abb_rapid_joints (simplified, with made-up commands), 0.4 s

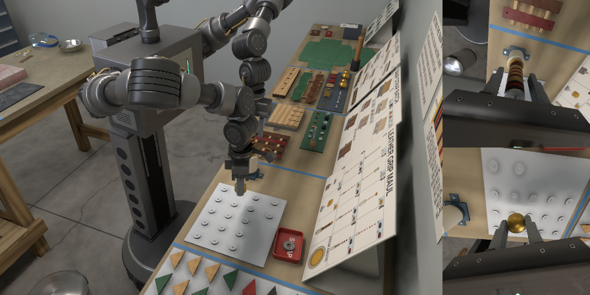R joints 119 18 -125 111 -57 17 -29, 492 -162 97, 0 0 -100, 48 -88 0, 34. L joints 128 4 -115 113 -51 25 122, 429 20 168, 1 -6 -100, 98 18 0, 50. Torso joints 701. Base. Camera 852 -794 787, -45 66 -60, 84 54 -3
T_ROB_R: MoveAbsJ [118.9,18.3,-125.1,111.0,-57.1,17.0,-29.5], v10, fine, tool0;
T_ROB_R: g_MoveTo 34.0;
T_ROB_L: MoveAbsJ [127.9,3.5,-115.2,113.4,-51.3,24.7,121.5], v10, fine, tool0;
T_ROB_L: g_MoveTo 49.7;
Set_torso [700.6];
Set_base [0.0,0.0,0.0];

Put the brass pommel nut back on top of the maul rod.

T_ROB_R: MoveAbsJ [126.3,14.6,-120.5,111.3,-58.4,25.4,-40.9], v200, fine, tool0;
T_ROB_R: g_MoveTo 1.5;
T_ROB_L: MoveAbsJ [126.3,22.5,-115.3,125.3,-45.3,16.3,111.4], v200, fine, tool0;
Set_base [0.1,0.0,0.0];
